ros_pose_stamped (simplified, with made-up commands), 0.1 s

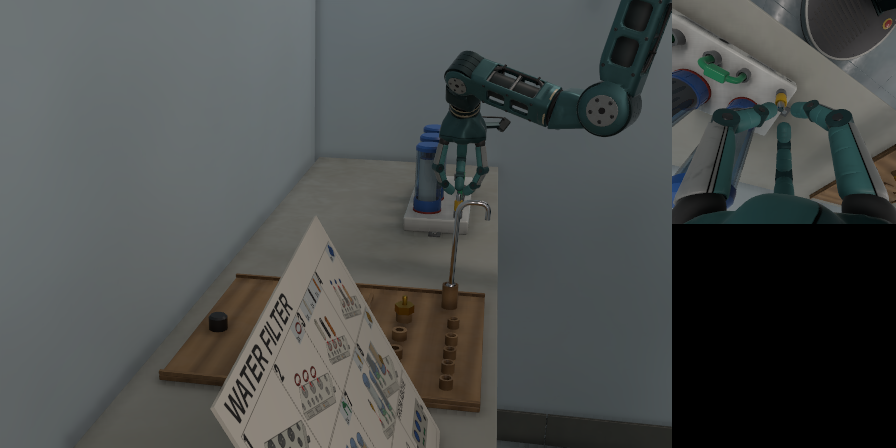R 425 -111 97, 1 1 -100, -26 97 1, 20, tips 0 -18 152, 16 9 152, -16 9 152. Base. Camera -17 1489 554, 38 -87 -31, -91 -41 1
pose: {position: {x: 0.4247, y: -0.1108, z: 0.0975}, orientation: {x: -0.129, y: 0.992, z: 0.007, w: 0.004}}
gripper: {position: 0.0199}
thumb: {thumb_x: 0.0000, thumb_y: -0.0182, thumb_z: 0.1522}
index: {index_x: 0.0157, index_y: 0.0091, index_z: 0.1524}
middle: {middle_x: -0.0160, middle_y: 0.0092, middle_z: 0.1524}
base: {forward: 0.0000, left: 0.0000, turn_left: 0.000}

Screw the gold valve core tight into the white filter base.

pose: {position: {x: 0.4214, y: -0.0761, z: 0.1144}, orientation: {x: -0.163, y: 0.987, z: 0.004, w: 0.001}}
gripper: {position: 0.0334}
thumb: {thumb_x: 0.0000, thumb_y: -0.0272, thumb_z: 0.1522}
index: {index_x: 0.0237, index_y: 0.0131, index_z: 0.1524}
middle: {middle_x: -0.0230, middle_y: 0.0132, middle_z: 0.1524}
